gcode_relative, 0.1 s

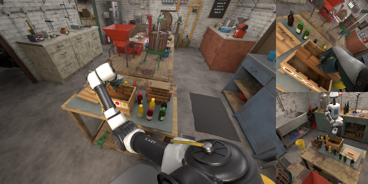R 608 -237 211, 2 -2 -100, 72 -69 3, 0, tips 15 39 124, 24 55 125, 7 53 125, -10 42 56, -22 42 51. Base. Head -35 40. Camera 78 -50 664, 60 -43 -67, -57 -82 2

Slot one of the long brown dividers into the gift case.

G91 G1 X-0.1 Y-0.2 Z-17.0 A0.0 B0.0 C0.0 S0.0
